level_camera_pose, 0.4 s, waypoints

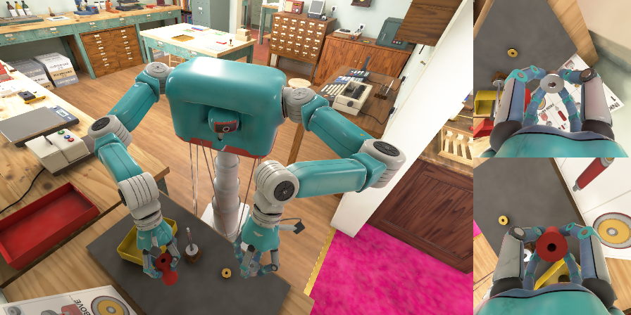R -155 584 232, 22 89 -40, -91 34 26, 36, tips 0 -23 123, 23 0 122, 0 26 123, -26 0 123. L 57 509 204, -15 92 -37, 83 -8 -55, 31, tips 0 23 122, 22 0 123, 0 -22 123, -22 0 123. Base. Camera 1595, 3 67 74, 100 -5 0
R461646308522589460409534526036t500500500i500500500m500500500r500500500 L514627301485592463583492445031t500500500i500500500m500500500r500500500 B500500500

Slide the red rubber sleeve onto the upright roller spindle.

R463623312518590461411532532020t500515493i482500492m499478490r522500490 L514627301485592463583492445017t500490496i481496491m501520490r519496491
